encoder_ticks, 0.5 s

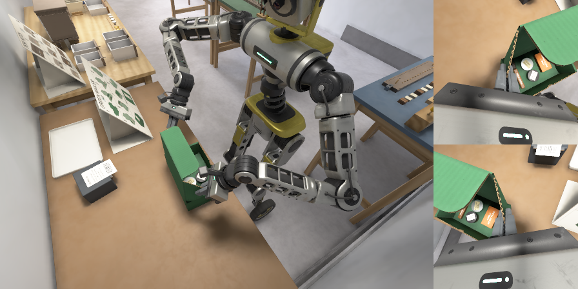R joints 77 47 -98 122 -140 56 58, 449 -90 173, 53 32 -79, 53 -85 1, 2. L joints 22 48 -27 118 -126 69 1, 465 190 171, 48 -38 -79, -63 -78 -1, 2. Torso joints 473. Base. Camera 592 469 806, -34 -52 -79, -85 52 3
2921,2584,928,3442,453,2689,2710,2,2294,2595,1735,3388,609,2838,2062,2,473,0,0,2048

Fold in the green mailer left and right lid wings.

2898,2432,941,3443,376,2908,2969,18,2294,2489,1674,3480,369,2970,2339,18,472,0,0,2048
